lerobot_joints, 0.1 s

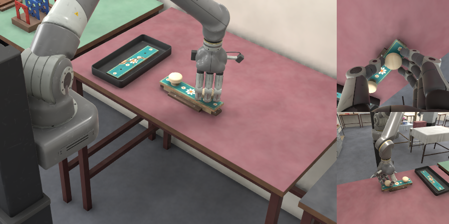R joints -26 58 -45 93 35 60 87, 649 -55 870, 0 0 -100, -80 -61 0, 43, tips 0 -33 176, 30 27 177, 0 33 179, -30 27 178. Torso joints 809. Base. Camera -556 -960 1988, 58 52 -63, 69 -73 3
{"j1.pos": -25.9, "j2.pos": 58.3, "j3.pos": -45.2, "j4.pos": 93.2, "j5.pos": 34.9, "j6.pos": 60.0, "j7.pos": 86.9, "grip.pos": 28, "thumb_x.pos": 0.0, "thumb_y.pos": -32.7, "thumb_z.pos": 176.3, "index_x.pos": 30.3, "index_y.pos": 26.6, "index_z.pos": 177.4, "middle_x.pos": 0.0, "middle_y.pos": 33.3, "middle_z.pos": 178.7, "ring_x.pos": -30.3, "ring_y.pos": 26.6, "ring_z.pos": 177.6, "t1.pos": 808.7, "forward.pos": 0.0, "left.pos": 0.0, "turn_left.pos": 0.0}

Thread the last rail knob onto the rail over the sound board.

{"j1.pos": -29.6, "j2.pos": 62.1, "j3.pos": -51.6, "j4.pos": 92.8, "j5.pos": 39.7, "j6.pos": 64.9, "j7.pos": 110.3, "grip.pos": 18, "thumb_x.pos": 0.0, "thumb_y.pos": -27.1, "thumb_z.pos": 175.0, "index_x.pos": 30.3, "index_y.pos": 26.1, "index_z.pos": 177.3, "middle_x.pos": 0.0, "middle_y.pos": 25.0, "middle_z.pos": 176.5, "ring_x.pos": -30.3, "ring_y.pos": 26.2, "ring_z.pos": 177.5, "t1.pos": 808.7, "forward.pos": 0.0, "left.pos": 0.0, "turn_left.pos": 0.0}
